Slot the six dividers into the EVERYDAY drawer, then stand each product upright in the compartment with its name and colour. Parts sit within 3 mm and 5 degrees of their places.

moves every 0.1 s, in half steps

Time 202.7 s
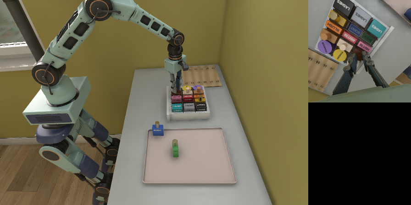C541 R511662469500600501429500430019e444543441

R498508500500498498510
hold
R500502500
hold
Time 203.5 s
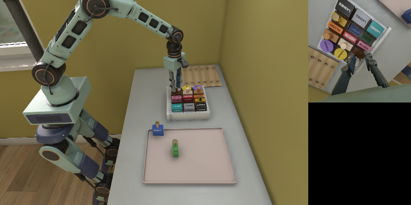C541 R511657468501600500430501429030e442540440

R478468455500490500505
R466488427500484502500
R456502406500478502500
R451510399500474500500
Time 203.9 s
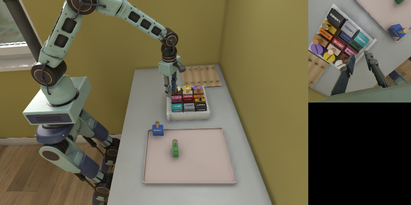C541 R503656451501600501440501420035e435534432

R451510397500472500500e465480439
R451510399500472502500
R451510399498472502500
R451510399498474500500
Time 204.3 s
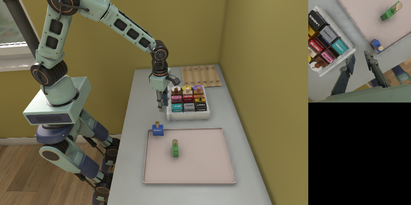C541 R492658429501600500459501409035e427530420

R454508405500476500500
R464508423500484502500
R474506446498490502500
R487502474
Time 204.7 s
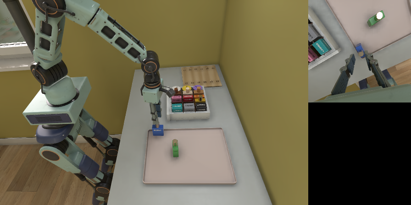C541 R485659414501600501469501405035e422528412

hold
R500500500
hold
R500504500
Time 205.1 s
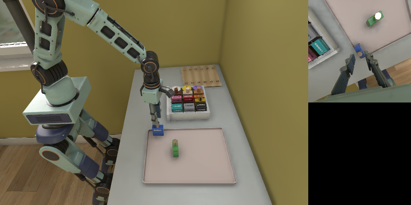C541 R484659413500600500469500405035e421528412

R500520500
R500534500
R500536500
R500530500
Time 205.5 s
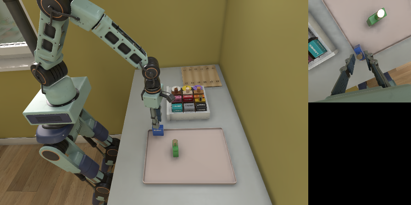C541 R484666413500600500469500405035e425530411

R498516500
hold
R500500500
hold
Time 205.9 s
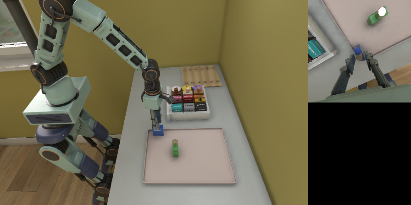C541 R484667413500600500469500405035e426531411

hold
hold
R500498500500500500482
hold
hold
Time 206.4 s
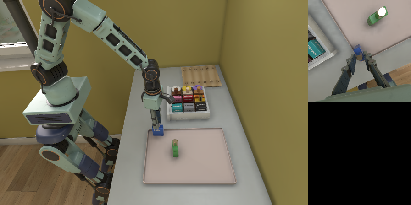C541 R484667413500600500469500405022e426531411

hold
hold
hold
R500500500500500500495
hold
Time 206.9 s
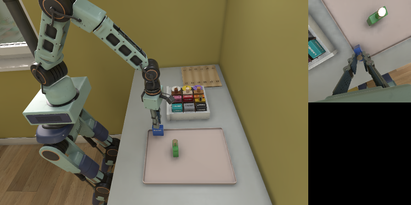C541 R484667413500600500469500405019e426531411

hold
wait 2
R500478500
R503450504
R512424512500498500500e463472509
